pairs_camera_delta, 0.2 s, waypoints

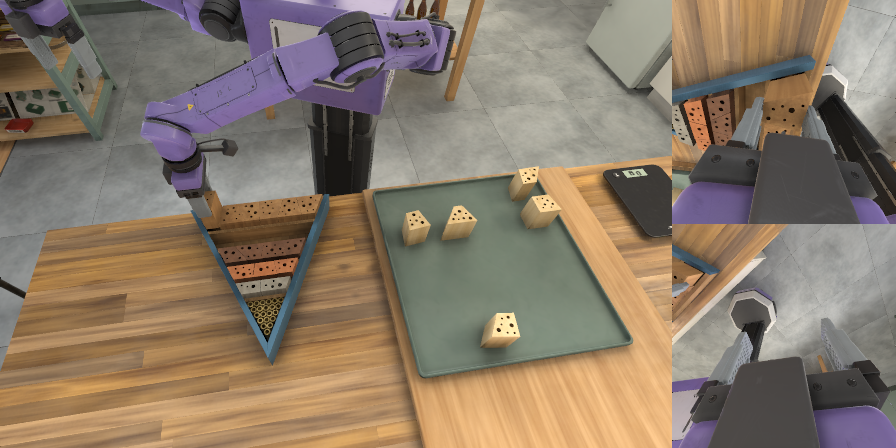R -522 -313 740, 0 56 83, -96 -24 17, 94. L -288 -50 822, 1 56 83, -15 -82 56, 52. Base. Camera 787, 0 -56 -83

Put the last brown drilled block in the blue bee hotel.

R: position x=+0 y=+0 z=+0 | L: position x=+1 y=+5 z=+9 grip=-10 | base forward=+0 left=+0 turn_left=+0.0
